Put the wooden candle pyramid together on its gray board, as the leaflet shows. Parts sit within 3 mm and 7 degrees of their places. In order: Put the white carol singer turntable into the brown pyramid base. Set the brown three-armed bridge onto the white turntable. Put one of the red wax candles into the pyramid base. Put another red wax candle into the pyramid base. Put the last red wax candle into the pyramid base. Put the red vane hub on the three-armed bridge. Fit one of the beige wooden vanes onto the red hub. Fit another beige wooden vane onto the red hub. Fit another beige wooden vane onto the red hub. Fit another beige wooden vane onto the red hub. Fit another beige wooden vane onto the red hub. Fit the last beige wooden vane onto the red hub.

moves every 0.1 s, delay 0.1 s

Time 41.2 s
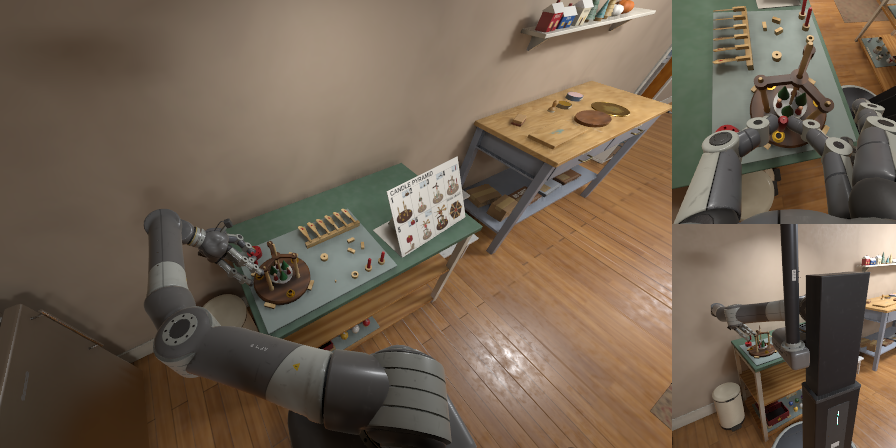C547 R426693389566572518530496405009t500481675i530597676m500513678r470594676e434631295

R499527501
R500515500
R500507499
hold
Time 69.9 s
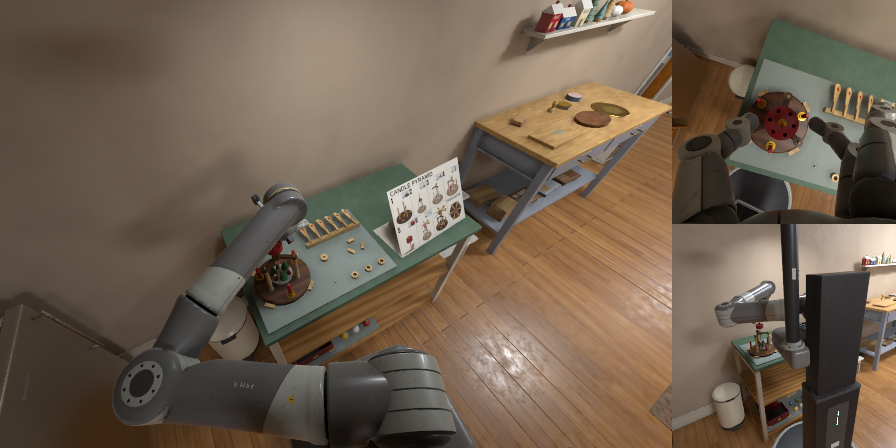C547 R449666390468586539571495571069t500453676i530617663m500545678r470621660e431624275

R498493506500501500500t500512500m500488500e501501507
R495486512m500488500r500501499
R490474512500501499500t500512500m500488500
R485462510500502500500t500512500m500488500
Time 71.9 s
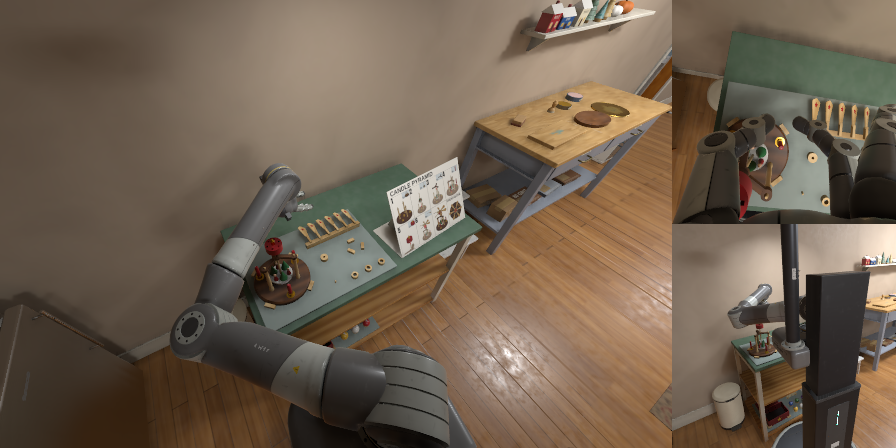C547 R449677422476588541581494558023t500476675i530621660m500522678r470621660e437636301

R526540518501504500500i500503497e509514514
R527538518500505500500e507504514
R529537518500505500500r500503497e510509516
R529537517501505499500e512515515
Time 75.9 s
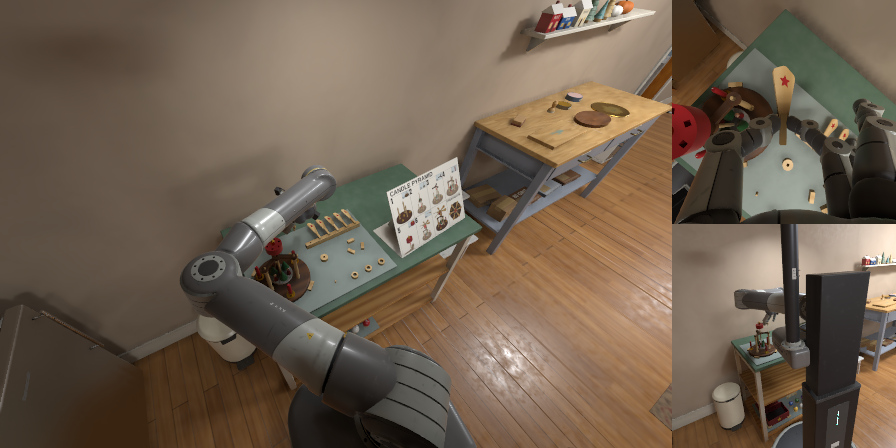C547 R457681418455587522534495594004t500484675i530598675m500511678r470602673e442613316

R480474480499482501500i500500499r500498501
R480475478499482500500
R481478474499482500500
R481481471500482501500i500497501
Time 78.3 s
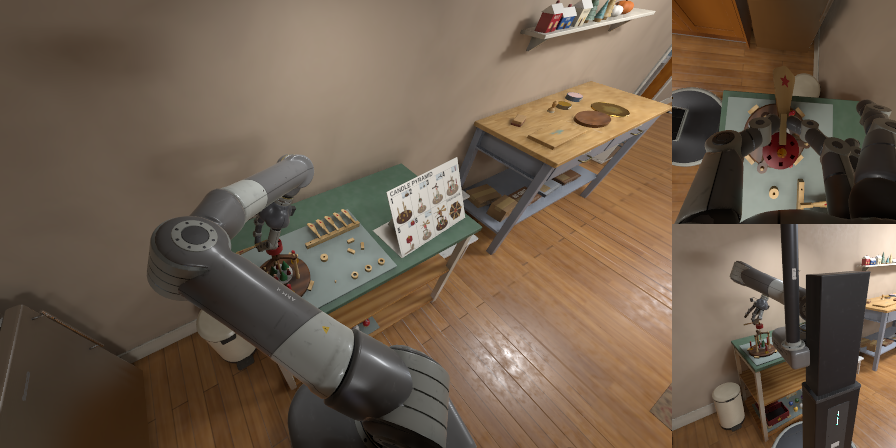C547 R440668385453586480448491585005t500484676i530602673m500512678r470602673e446582308

R501503500
R501504500
R501504500
R500506500
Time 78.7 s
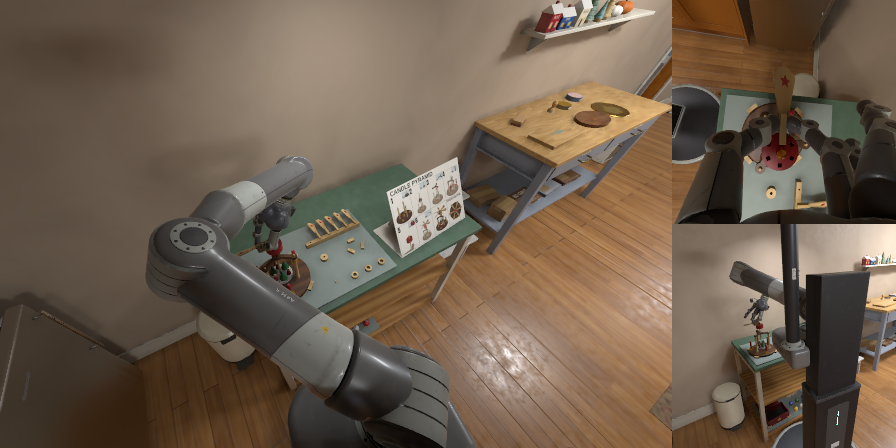C547 R440670385453586481447490584005t500484676i530602673m500512678r470602673e446583307

R500508501500501500500
R500508501
R500508501500502500500
R500505500
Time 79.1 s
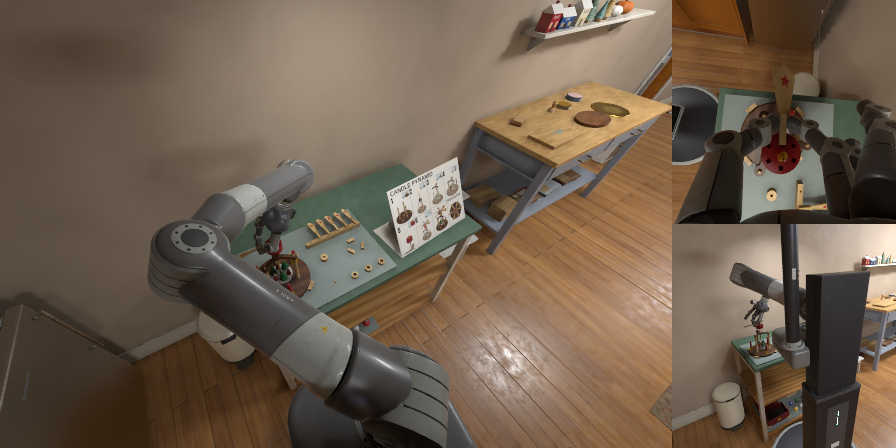C547 R440673385453586481448490585005t500484676i530602673m500512678r470602673e445584308

hold
R500500500
hold
Rt500503499i500501500m500495498
R500501500t500501500i500501500m500498500
Rt500499500i500499500m500501500
Rt500498500i500499500m500502500
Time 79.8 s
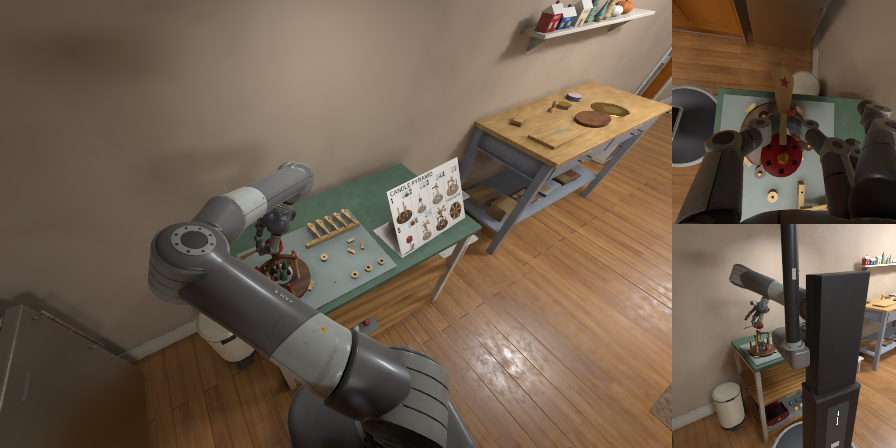C547 R440674386453586482449490586005t500484676i530603672m500512678r470602673e445585308

Rt500496500m500503500
Rt500495500m500504500
R500498500t500493500i500511494m500509500r500511493e499502499
R500490500t500495500i500517490r500517489e500497498
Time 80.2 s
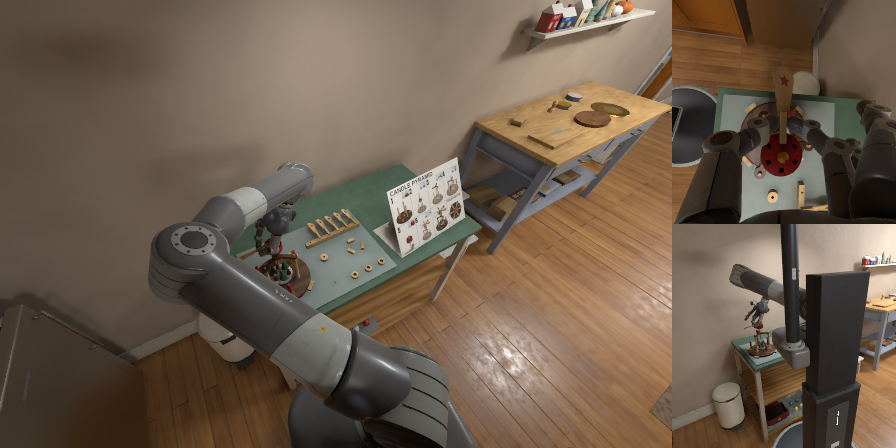C547 R440674386453586482449490586012t500480676i530601672m500515679r470602673e445585308

R500482500i500518488r500518488e502490496
R501481501500503500500i500513490r500513491
R502485502500507500500r500507494
R504487507500512500500i500505496r500504497
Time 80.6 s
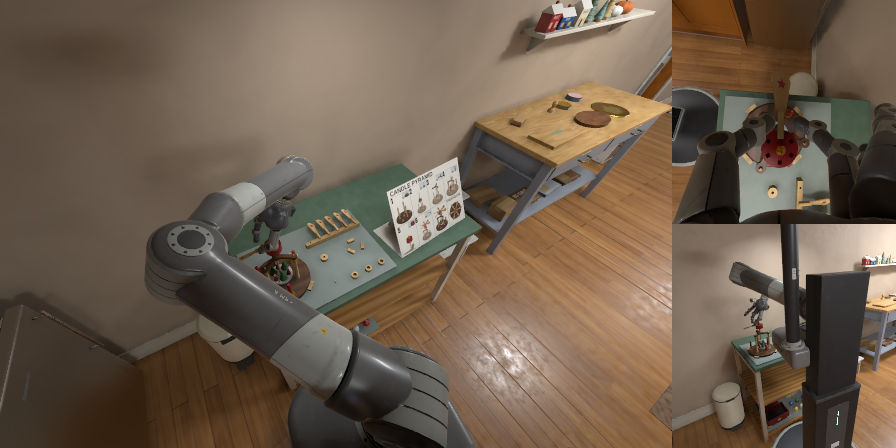C547 R440668386452586483451490587024t500476676i530620661m500523678r470620661e445583307

R508488512499516500500r500502498
R512489520499517500500e498509504
R516492525499518500500e499512509
R518499528500518500500e499516512
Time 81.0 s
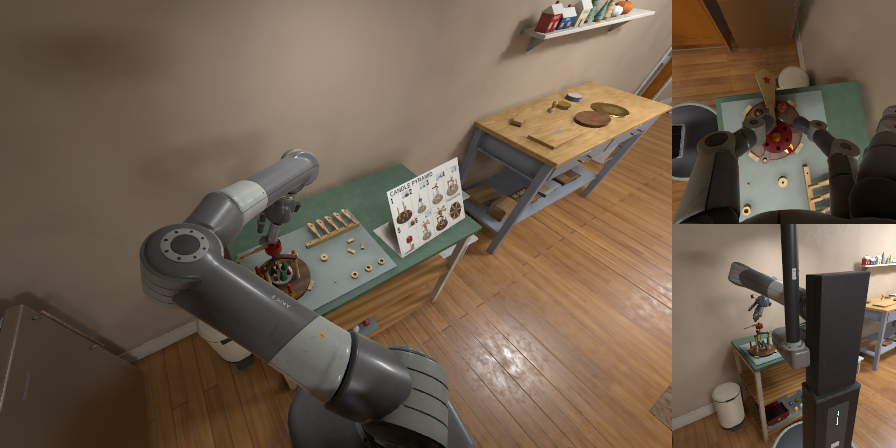C547 R443662392450586493471491595024t500475676i530625657m500523678r470624657e444584306

R520505528500518500500e499520513
R521513526500518500500e498525513
R521519525500518500500e497529512
R520525524500518500500e497532511
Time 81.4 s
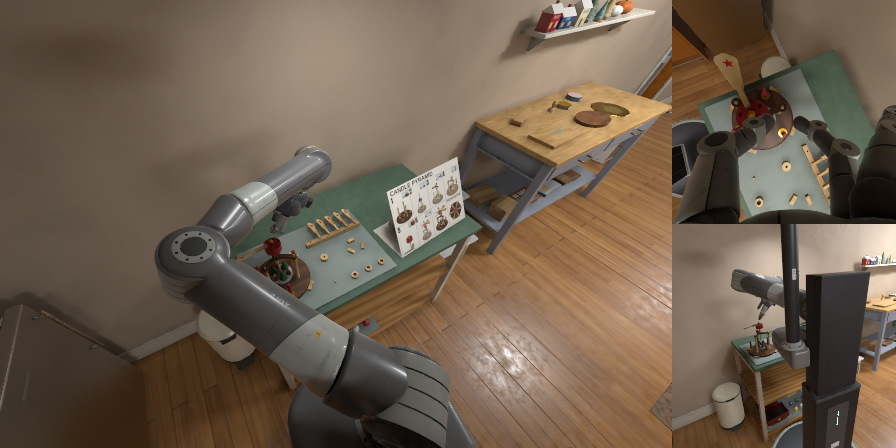C547 R452664404450586506499492600024t500475676i530625657m500523678r470624657e444592311

R520529523500518499500e498536511
R520532522500518499500e499539510
R520533522501518500500e499540507
R520534523501518500500e501540507
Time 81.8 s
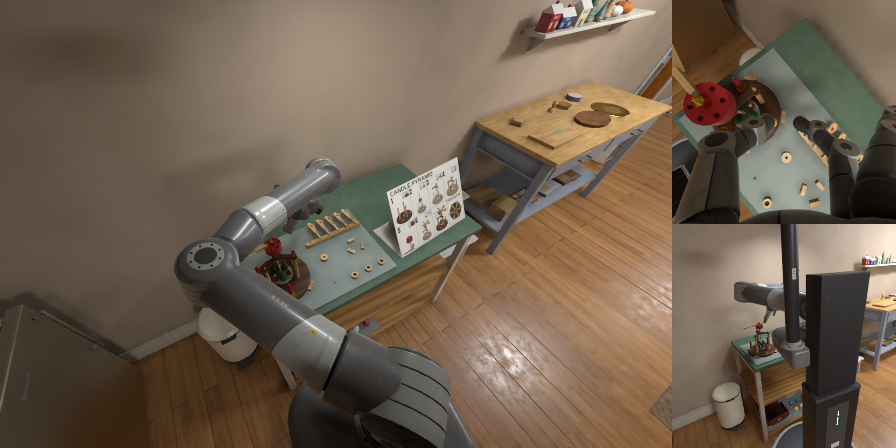C547 R461677415454587518526494596024t500475676i530625657m500523678r470624657e443607317

R519535523501518500500
R518536524500518499500
R518535524500518499500
R518534524501518499500e507534505
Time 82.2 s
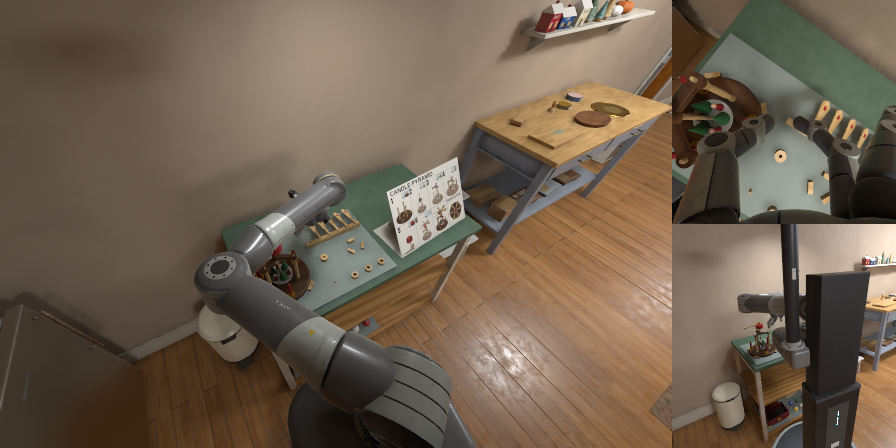C547 R471694427462588530554494584024t500475676i530625657m500523678r470624657e446627322

R517533524501519500500e507533503
R516531523501519500500e507529502
R514529521501518499500e506525500
R511525517501518499500e505521499
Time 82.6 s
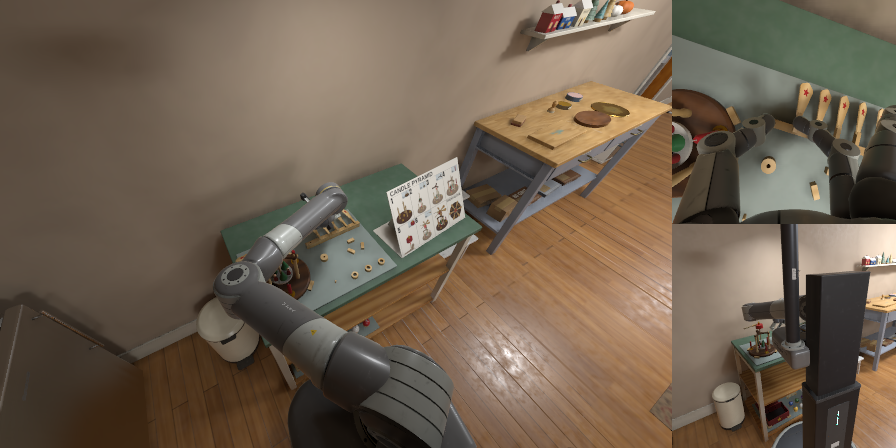C547 R477706436471588538573495568024t500475676i530625657m500523678r470624657e449636324

R508522513501516499500
R504518507501511499500
R501515502501506499500
R500508500501503500500
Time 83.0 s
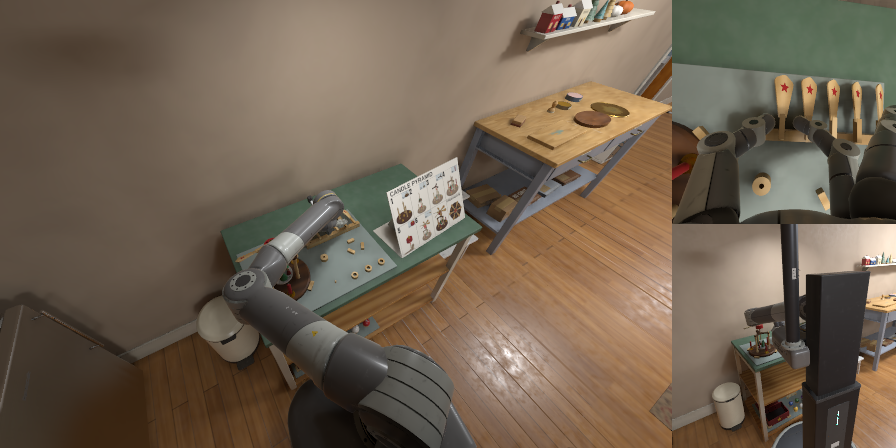C547 R481716443481588543586494550024t500475676i530625657m500523678r470624657e451644325

hold
hold
R500507499t500504500m500495500
R500512499t500505500m500494500
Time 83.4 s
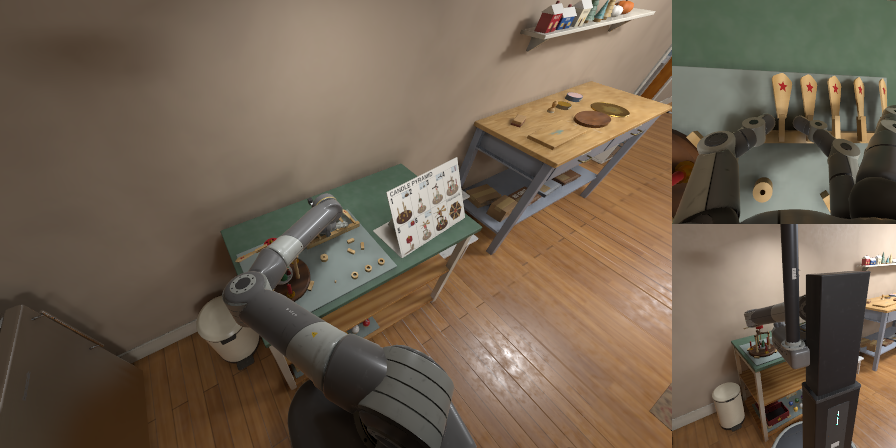C547 R481719443482588544588494548024t500475676i530625657m500523678r470624657e451645324

R500513500m500494500e502508499
R500510500499500500500t500505500m500494499e503508500
R500506499t500505500m500494499
Rt500505500m500494500
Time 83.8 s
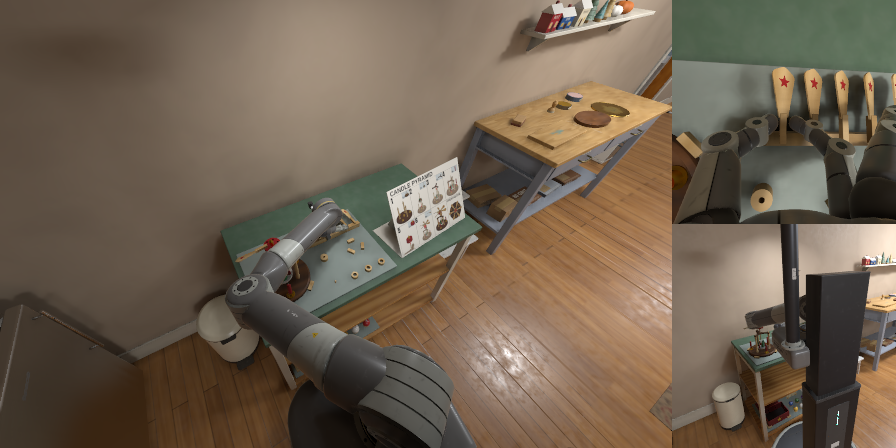C547 R481723442482588544587494548013t500480676i530625657m500517678r470624657e452648324

Rt500505500m500495500
Rt500501500m500499500
Rt500503498i500499501m500494497r500498502
R500499500t500507497i500495504m500489495r500493506
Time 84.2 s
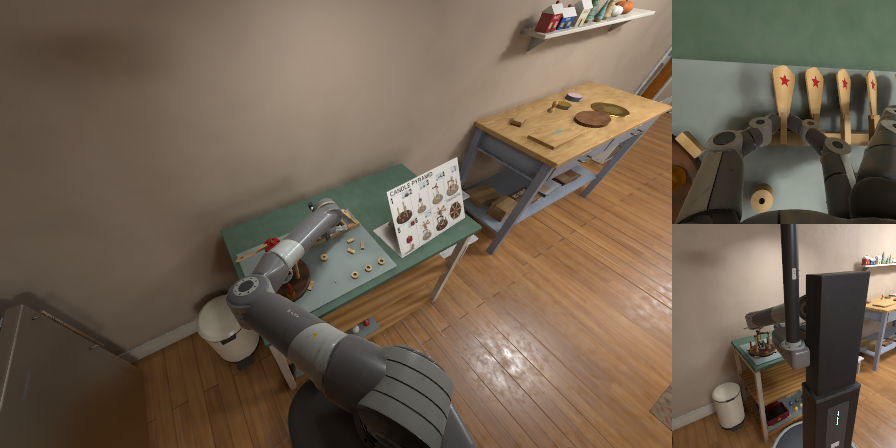C547 R481724442482588543588494548007t500483676i530625657m500513679r470624657e452648324

R500491500t500509496i500491508m500485493
R500481500m500487494r500492506
R498474499500499500500t500509496i500492506m500486494r500492506
R496470496500498499500i500492506r500492506e493487496
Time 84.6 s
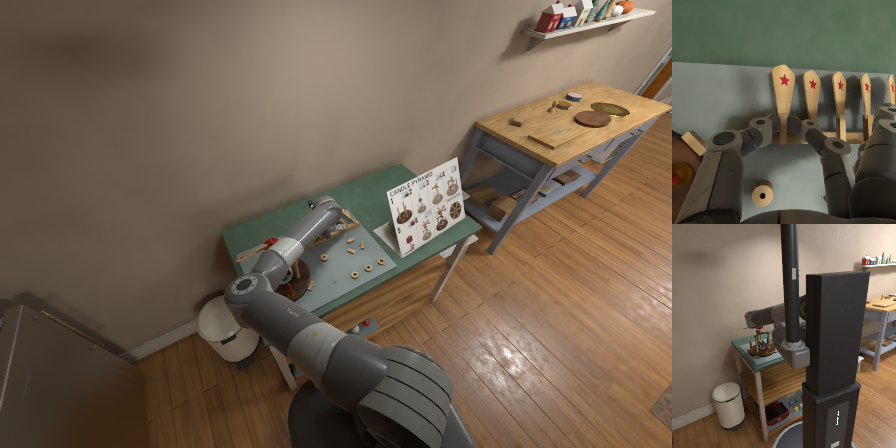C547 R481720442482588544588494548004t500484675i530618663m500512677r470618663e451645324

R491464489500496499500t500509497i500492506r500492505e489484491
R483461482501493500500i500492505r500492505e485478486
R477462477501491500500i500496503r500492505e483477481
R475466474500490500500r500492505e484477480
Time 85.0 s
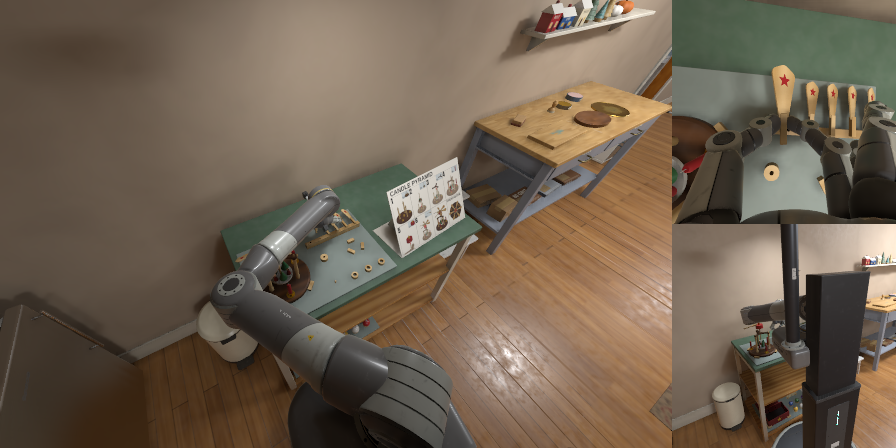C547 R477704438480588544584493553004t500485675i530609670m500512677r470608670e446638319

R473467474499490500500i500498501r500492504e485477479
R471467475500490500500i500500499
R470467477500490500500
R471466478500490499500r500496502
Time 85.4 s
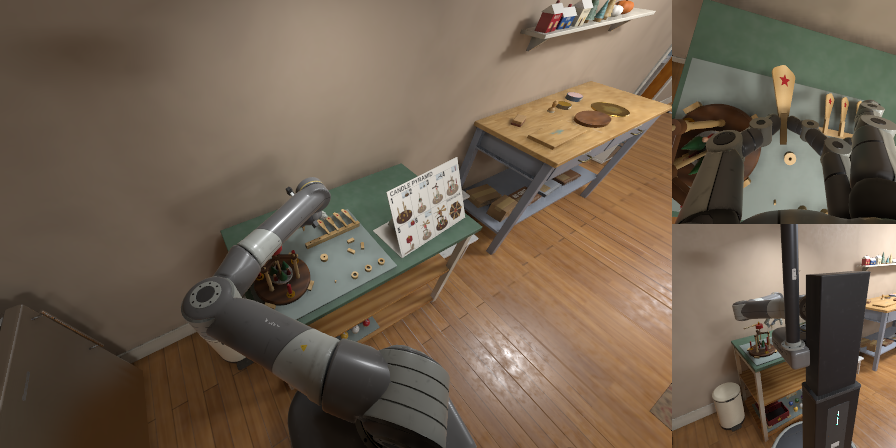C547 R465689426474587541575492565004t500485676i530603673m500512678r470598675e439628309

R472467476500490499500e491476479
R472469473499490500500
R473473468499490500500e492478473
R474478464500489500500e492481468
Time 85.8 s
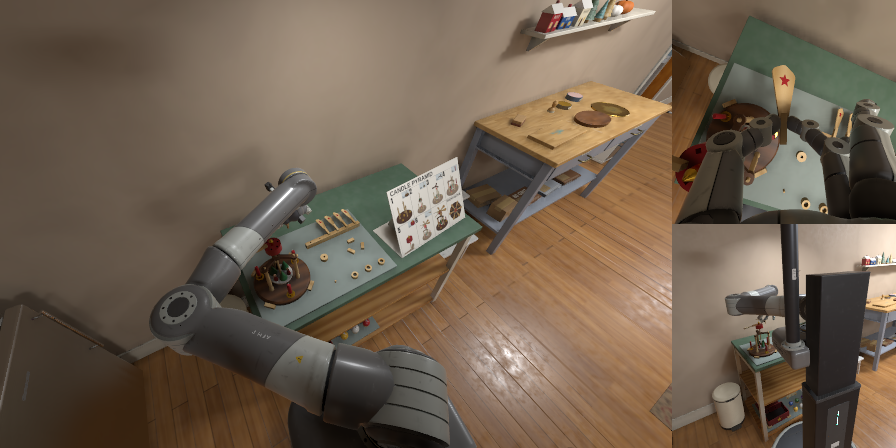C547 R451673413468587537564491577004t500485676i530602674m500512678r470595676e434615295

R477483462500489500500e493483466
R480488464500490500500
R486496474500493500500
R491504484499496500500
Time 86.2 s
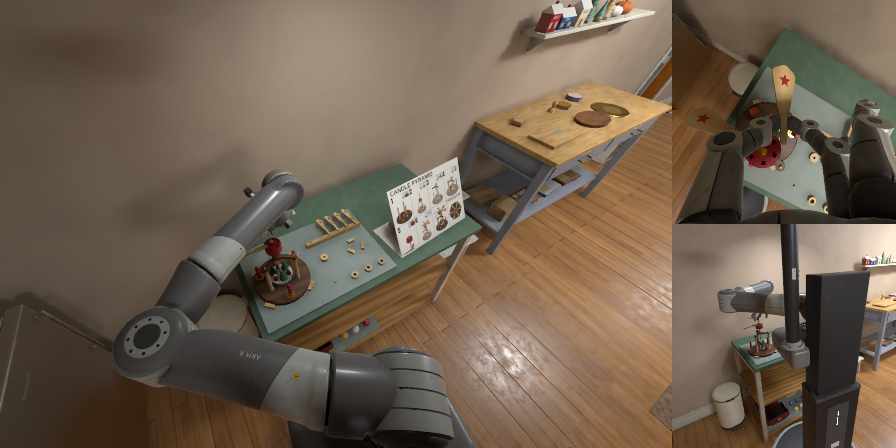C547 R442667399463587534553490584004t500485676i530602674m500512678r470595677e432610284

R496507493
R499504499
hold
R500500500
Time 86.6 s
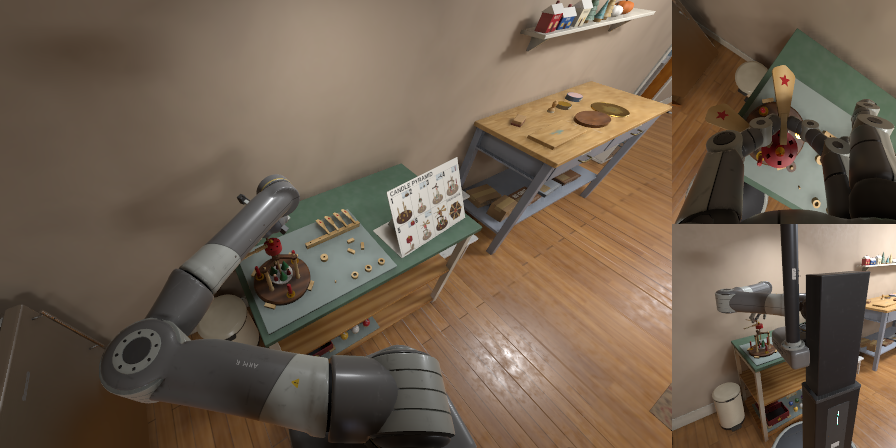C547 R440668395462587532550490586004t500485676i530602674m500512678r470595677e431610280

hold
hold
R498501499501500498500
R496501498501499497500
R497502498
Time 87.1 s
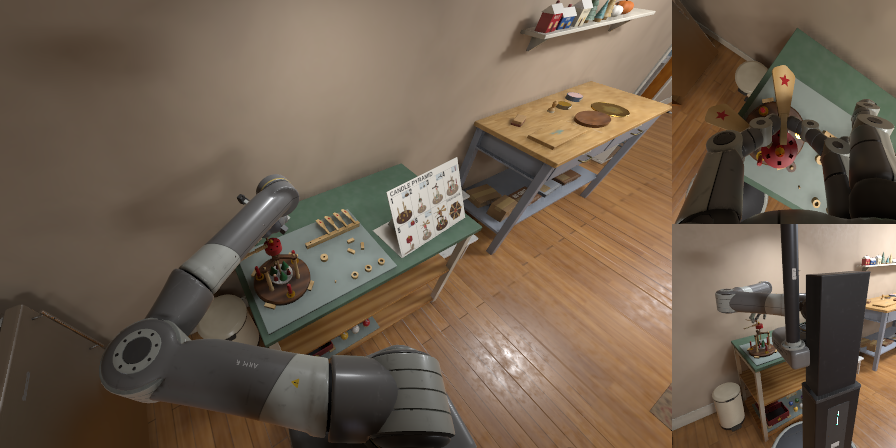C547 R439669395463587532550489586004t500485676i530602674m500512678r470595677e431610279

R500503500500500499500
R501504500
R500504500
R501506500
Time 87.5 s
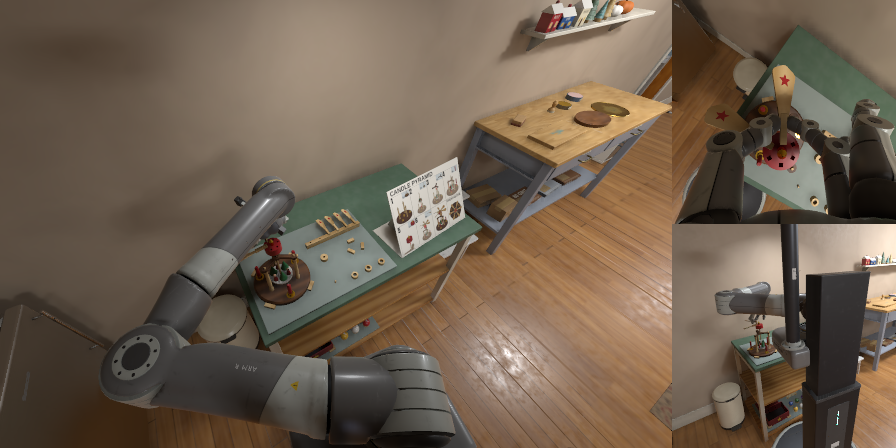C547 R439670394465588532549488586004t500485676i530602674m500512678r470595677e431612279

R501508500
R501508501500501500500
R501508501
R501505500500501500500
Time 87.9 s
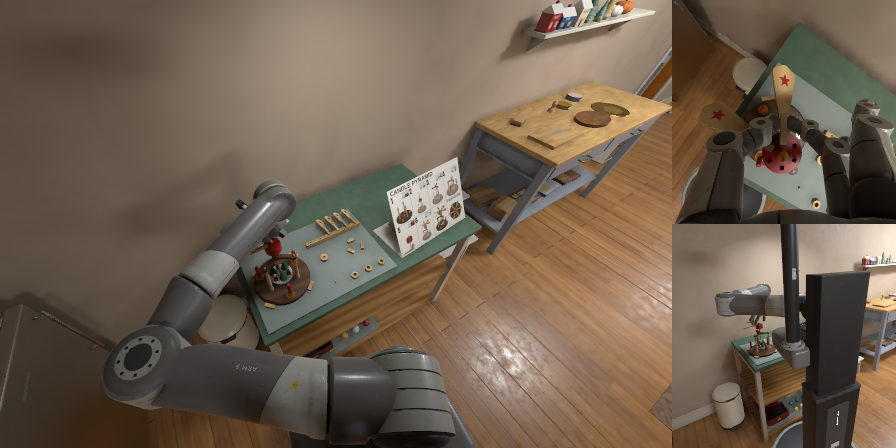C547 R439673394465588532549488586004t500485676i530602674m500512678r470595677e431613279

hold
hold
hold
R500501501t500506498i500505497m500489496
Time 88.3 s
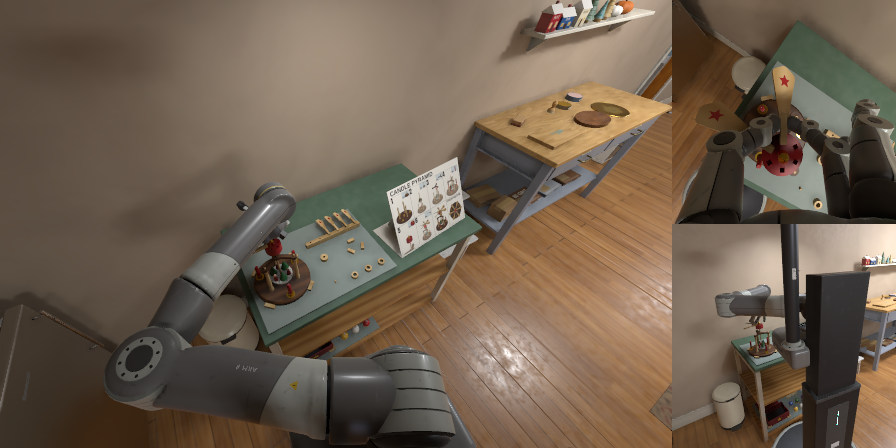C547 R439674395465588533550488586004t500485676i530602674m500512678r470595677e431614279

R500502500t500502499i500502499m500496499
Rt500499500i500501500m500501500
Rt500498500i500499500m500502500
Rt500497500m500503500
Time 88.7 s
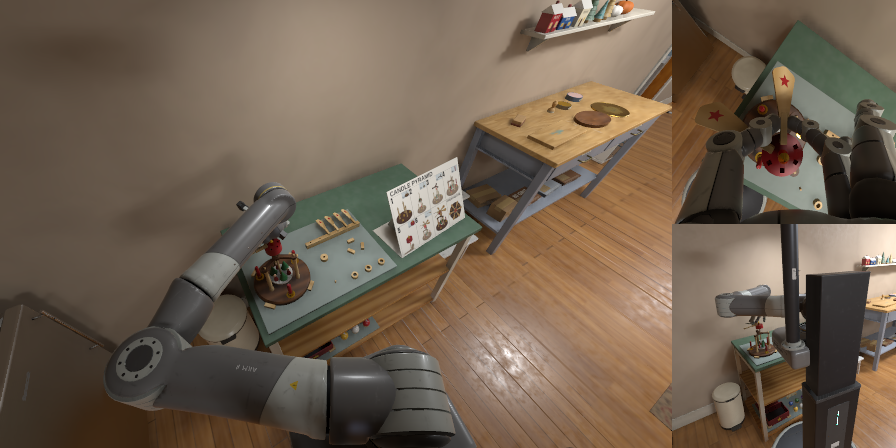C547 R439674395465588533550488586005t500484676i530603674m500513678r470595677e431614279

R500498501t500495500i500498501m500504500e500504501
R500490501t500491500i500510494m500509500r500515492
R501482501i500516489m500507500r500522487
R503480503500503500500t500496500i500517488r500523486
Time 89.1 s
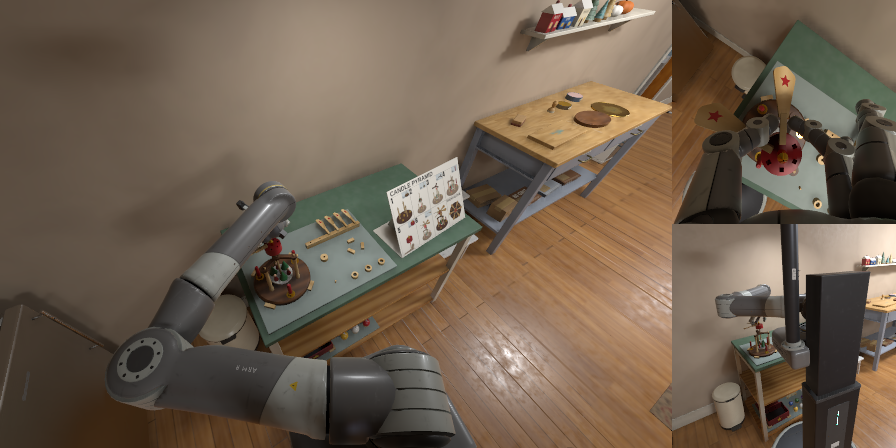C547 R439673395465588533550488586015t500480676i530603673m500517678r470597676e431615279

R506484508500506500500i500513490m500502500r500515489
R514490521500510501500i500510492r500510492
R523497532499513502500r500506495e503506527
R529507536499513501500i500504496r500504496e505512533
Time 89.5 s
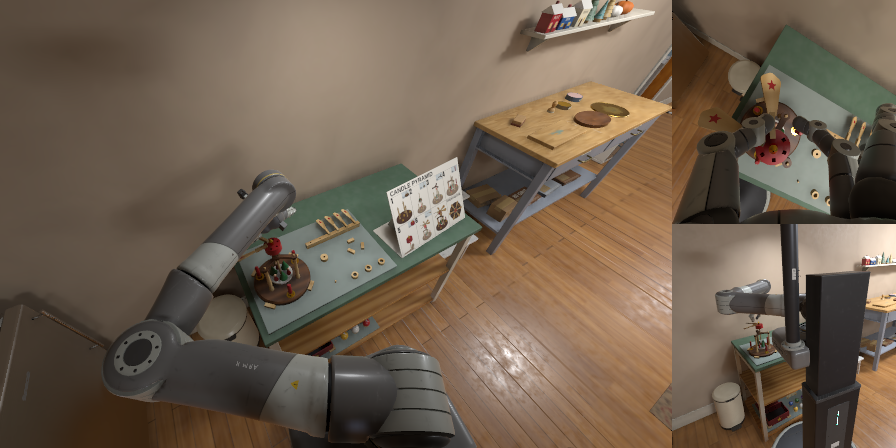C547 R443666400468588536558488581024t500475676i530621661m500522678r470620661e432611282

R531515535499511501500i500502498r500502498e507516535
R531523531500508501500
R530529527500506501500i500504497r500505496
R529533525500505500500
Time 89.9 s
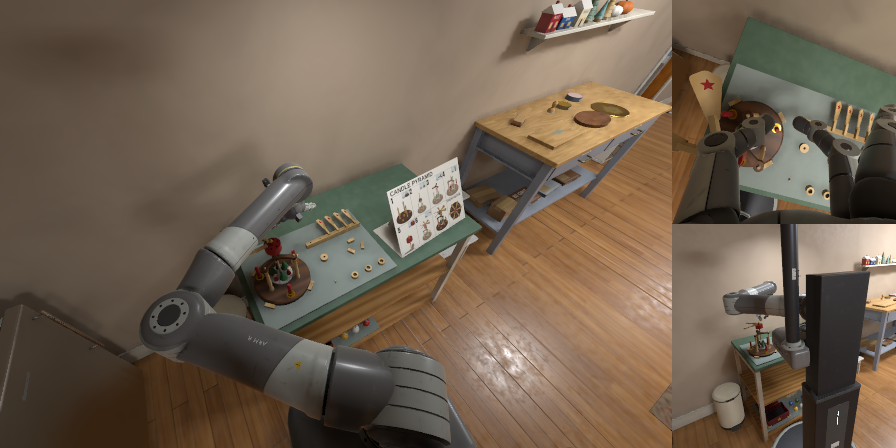C547 R456672415473588539571491570024t500475676i530622659m500522678r470621660e435617298

R529535524501505500500i500502498r500504497e511525526
R529536524501505501500e512528524
R528536524501505501500r500499501
R528535525500506500500
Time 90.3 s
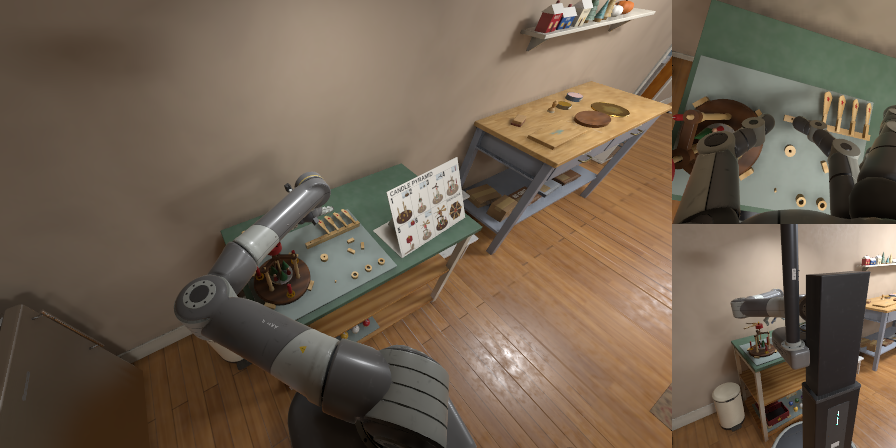C547 R469687426475588540576492565024t500475676i530625657m500522678r470626656e440627311

R527534526500507500500
R527534527501507501500e518524522
R527533527501508501500e520525522
R526533526500508500500e521522521
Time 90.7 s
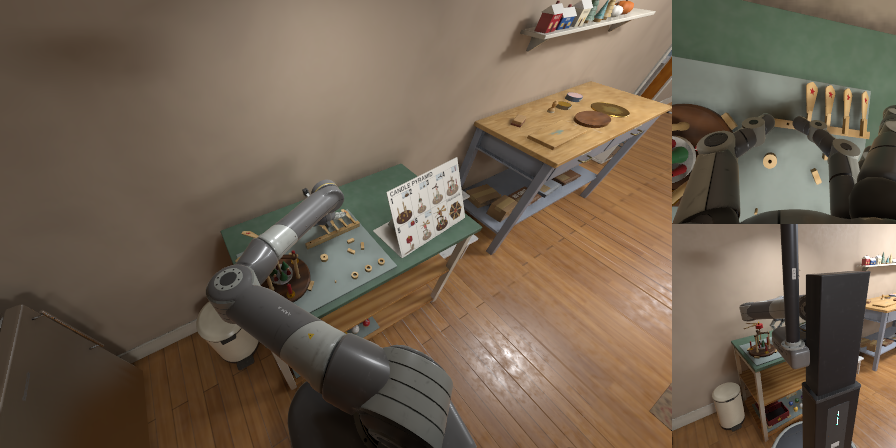C547 R481702438478588542582493557024t500475676i530625657m500522678r470624658e448636323

R523531523501507500500e520518519
R515527515501505500500e514515511
R507520507e508512505
R502511502
